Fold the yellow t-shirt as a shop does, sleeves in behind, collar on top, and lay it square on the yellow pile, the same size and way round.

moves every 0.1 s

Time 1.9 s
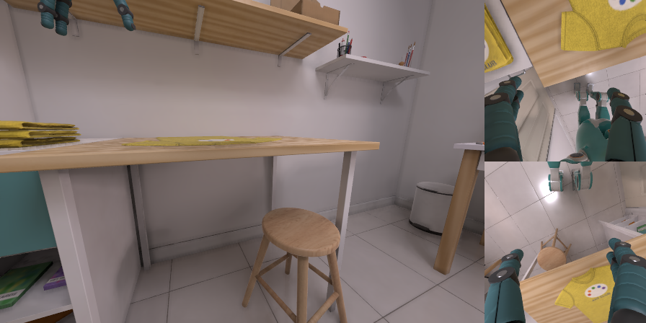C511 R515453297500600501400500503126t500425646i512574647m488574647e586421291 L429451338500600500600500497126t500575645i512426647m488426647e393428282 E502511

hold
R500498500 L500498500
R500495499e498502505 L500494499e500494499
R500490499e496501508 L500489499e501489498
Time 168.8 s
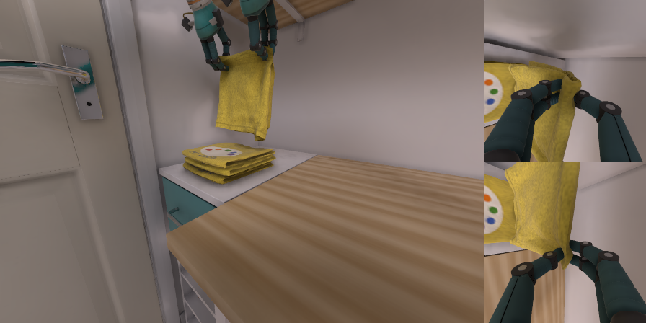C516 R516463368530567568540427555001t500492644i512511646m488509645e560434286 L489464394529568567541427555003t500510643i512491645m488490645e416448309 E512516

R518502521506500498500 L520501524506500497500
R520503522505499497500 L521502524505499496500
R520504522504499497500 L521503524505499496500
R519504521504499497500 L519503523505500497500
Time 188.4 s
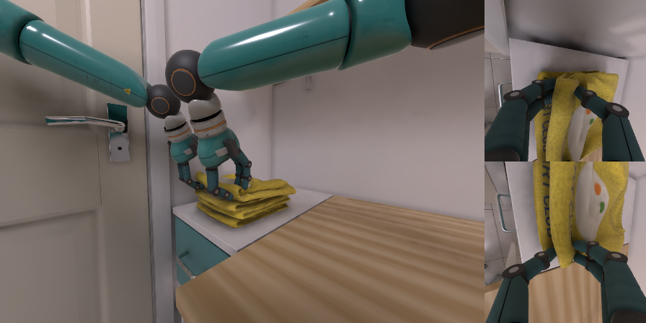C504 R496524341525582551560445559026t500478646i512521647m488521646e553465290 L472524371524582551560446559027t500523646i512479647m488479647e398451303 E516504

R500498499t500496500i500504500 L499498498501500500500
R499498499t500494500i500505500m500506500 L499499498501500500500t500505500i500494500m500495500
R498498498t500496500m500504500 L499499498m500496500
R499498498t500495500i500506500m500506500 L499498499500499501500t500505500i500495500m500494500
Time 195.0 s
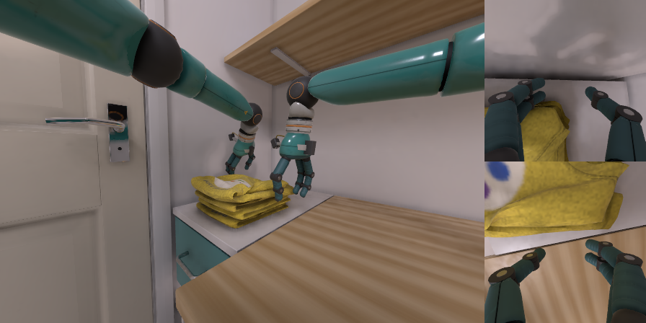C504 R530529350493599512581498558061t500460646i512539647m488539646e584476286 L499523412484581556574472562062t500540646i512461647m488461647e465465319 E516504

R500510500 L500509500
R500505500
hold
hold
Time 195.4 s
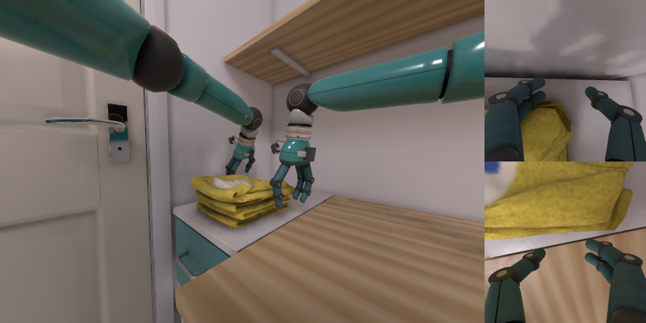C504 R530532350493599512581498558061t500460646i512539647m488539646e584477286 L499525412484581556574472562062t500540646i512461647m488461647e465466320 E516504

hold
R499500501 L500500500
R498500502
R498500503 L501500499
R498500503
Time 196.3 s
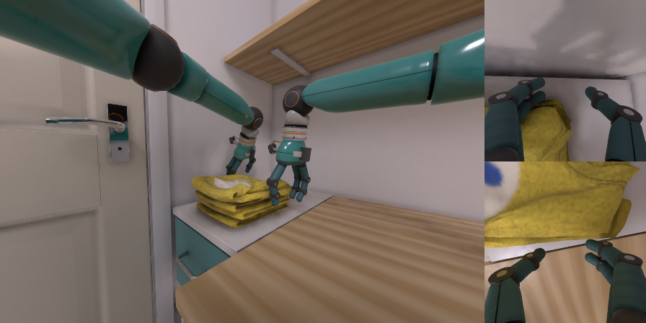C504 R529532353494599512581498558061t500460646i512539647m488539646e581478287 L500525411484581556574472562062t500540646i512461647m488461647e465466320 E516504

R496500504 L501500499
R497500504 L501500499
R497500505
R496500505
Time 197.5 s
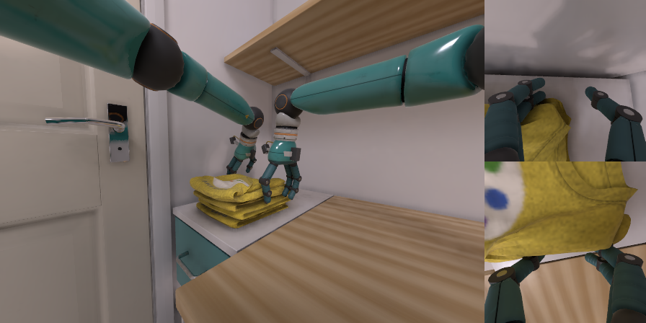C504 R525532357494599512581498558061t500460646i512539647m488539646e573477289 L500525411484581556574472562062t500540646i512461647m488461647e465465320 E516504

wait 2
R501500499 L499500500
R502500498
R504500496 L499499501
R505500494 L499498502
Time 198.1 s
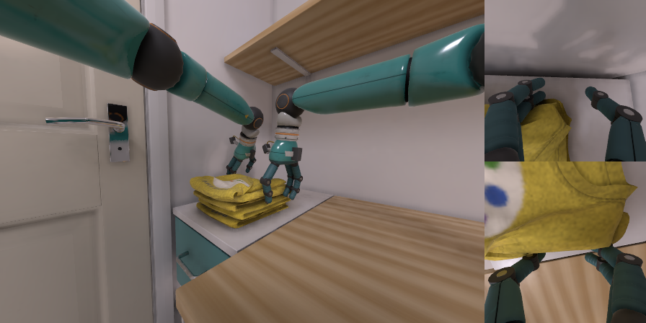C504 R526532357494599513581498558061t500460646i512539647m488539646e575477289 L500525411484581556574472562062t500540646i512461647m488461647e464465320 E516504

R506499494e511497498 L499498502
R506499494t500499500i500501500m500501500e510496498 L499497501t500501500i500499500
R506496494 L499493501
R505492494t500498500i500502500m500502500 L499489500i500498500m500498500
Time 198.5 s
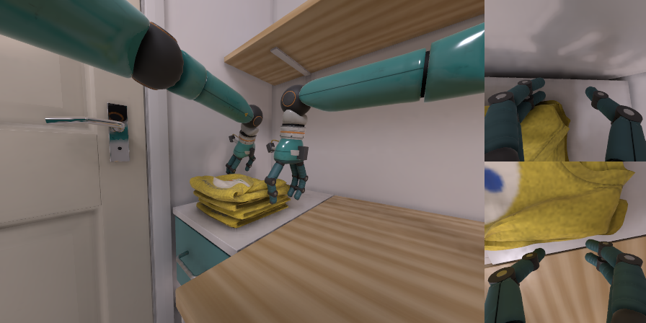C504 R528531354494599513581498558062t500460646i512539647m488539646e580476288 L499523412484581556574472562062t500540646i512461647m488461647e465465319 E516504

R504486495 L499486499t500501500
R502478496t500498500i500502500m500502500 L499480500t500502500i500498500m500498500
R501473496 L499477499
R500473497t500496500i500504500m500504500 L498477497499500500500t500504500i500496500m500496500
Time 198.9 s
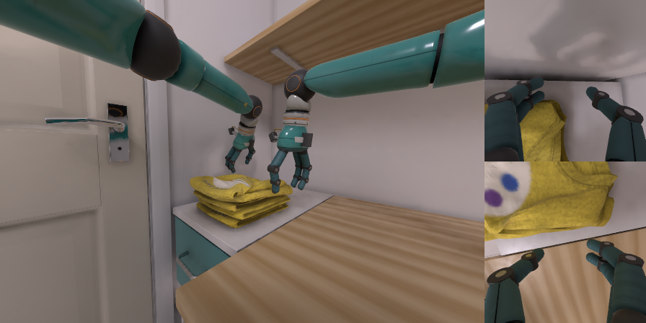C504 R529523352493599513581498558065t500458646i512541647m488541646e582472287 L499515411484581556574472562065t500542646i512459647m488460647e463460319 E516504

R497473497501499499500 L497477494498500499500
R494473497502498498500t500496500i500504500m500504500 L495476490497500497500t500504500i500496500m500496500
R491472495502498497500t500496500i500504500m500504500 L494475485496500497500t500504500i500496500m500495500
R488472494502498497500t500496500i500504500m500504500 L492475480496500497500t500504500i500496500
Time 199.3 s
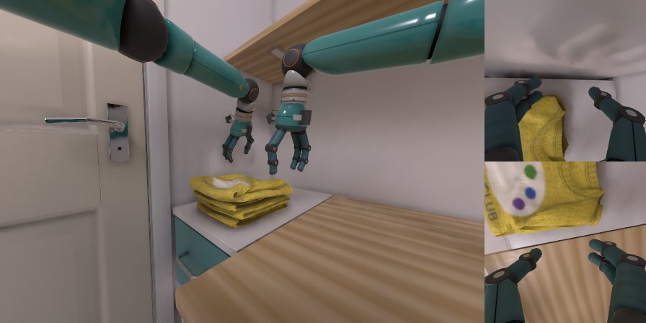C504 R527511350496599515580495560074t500454646i512545647m488545647e580466287 L497505407487584553573472563074t500546646i512455647m488455647e457452318 E516504

R486474494502498497500t500495500i500505500m500505500e490481500 L492477477496500497500t500505500i500495500m500495500
R486476494502498497500 L490480477496500497500t500504500i500496500
R487479494502498496500t500495500i500505500m500505500 L490484476495500496500t500505500i500495500m500495500
R486483493502498496500 L490487476494500495500e473483492
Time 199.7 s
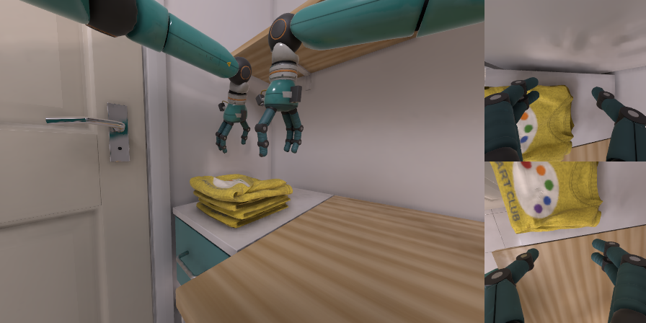C504 R521500348500598518578489562083t500449646i512549647m488549647e576458287 L493496397491588548572472564083t500551646i512451647m488451647e445443316 E516504

R485485493503497496500t500496500i500504500m500504500 L489489476493501495500t500504500i500496500m500496500
R485485493504496497500 L488490475493501494500i500497500
R484486493503497497500t500497500i500504500m500504500 L487491473494501494500t500503500i500496500m500497500
R482487492503497496500 L486492471494501494500t500503500m500497500
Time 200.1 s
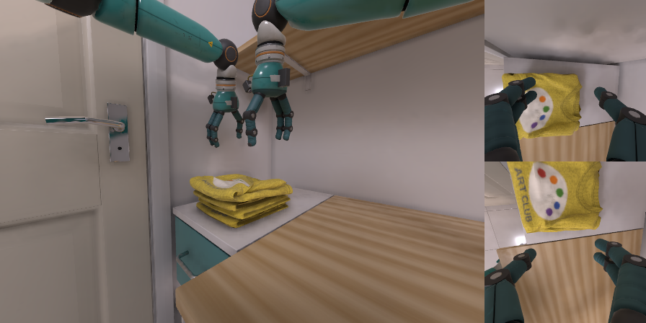C504 R515493344504597523574482565091t500445646i512553647m488553647e571454287 L488491385500592540570472566091t500555646i512447647m488447647e432438313 E516504

R482490492503497496500t500497500i500503500m500503500 L486493472494501495500t500503500i500497500m500496500
R484492493503497497500t500497500i500503500m500503500 L488495474494501495500t500503500i500497500
R487494494502498497500 L490497478495501496500
R489495495502498498500t500498500i500502500m500502500 L490499481496500497500m500498499
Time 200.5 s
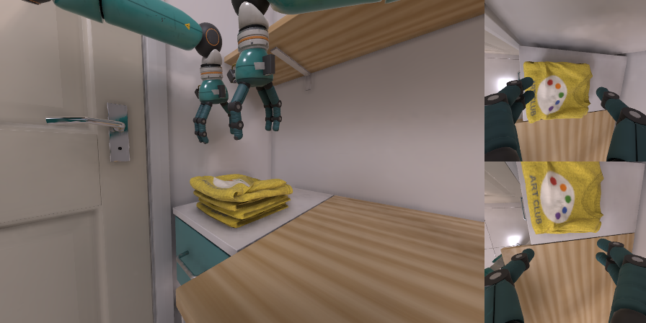C504 R508490341509596527570475566097t500442646i512557647m488557647e566451287 L483489374507594532569472567097t500558646i512443647m488443647e420436309 E516504

R490497496501498498500 L492499485497500498500
R493499497501499499500 L495499490497501498500
R497500499 L498500495
hold
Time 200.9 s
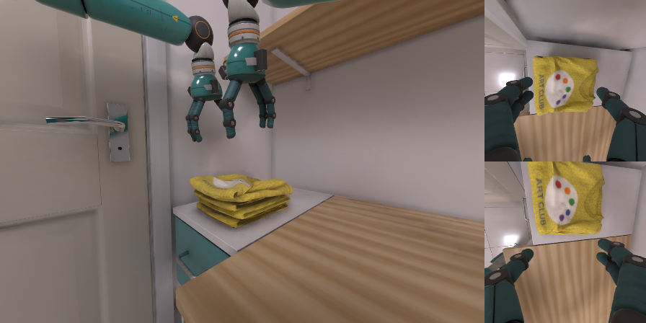C504 R505489340510595529569472567099t500441646i512557647m488557647e564450287 L481489369510595529569472567099t500558646i512443647m488442646e415437307 E516504

hold
L500500500
hold
hold
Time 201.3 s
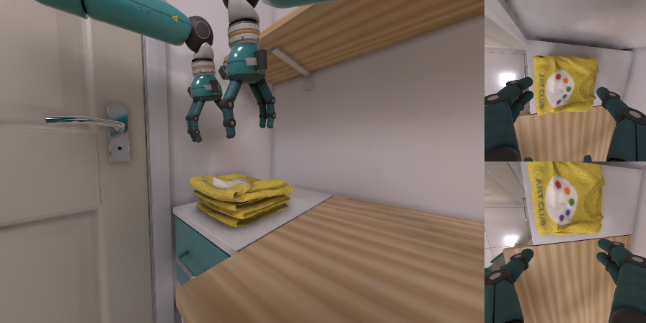C504 R505489340510595529569473567099t500441646i512557647m488557647e564450287 L481489369510595529569473567099t500558646i512443647m488442646e415437307 E516504

hold
hold
hold
hold
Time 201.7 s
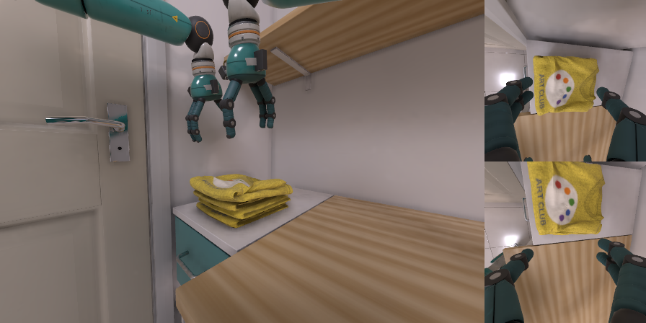C504 R505489340510595529569473567099t500441646i512557647m488557647e564450287 L481489369510595529569473567099t500558646i512443647m488442646e415437307 E516504

done
